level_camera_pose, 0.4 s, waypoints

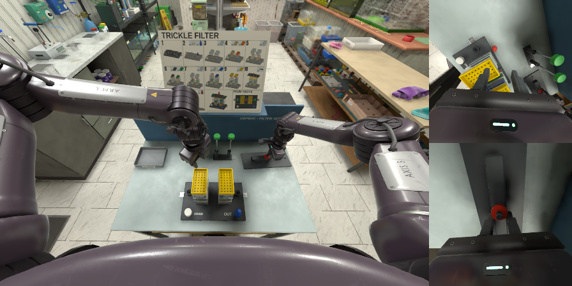R 315 696 430, 0 100 0, -7 0 100, 27. L -59 485 293, 4 99 12, 55 -12 82, 48. Base. Head 0 52. Camera 724, 0 79 61, 100 0 0
R579674357500600500493500600027 L485621323504599512555488582048 B500500500 E500500

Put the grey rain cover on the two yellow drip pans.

R579674357500600500493500600001 L485618332506598518515482597048 E499500
